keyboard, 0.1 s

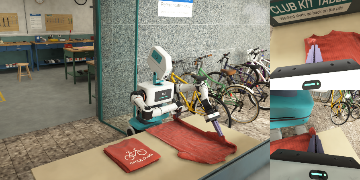R 404 868 1989, 13 69 72, 96 -27 8, 3. L 662 836 1585, 37 78 -51, -81 1 -59, 4. Base. Camera 1741, 1 30 95, 100 -2 0

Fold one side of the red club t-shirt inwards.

R> a4 f5 s2 i1 l1 x2 L> a6 f9 s4 k1 x1
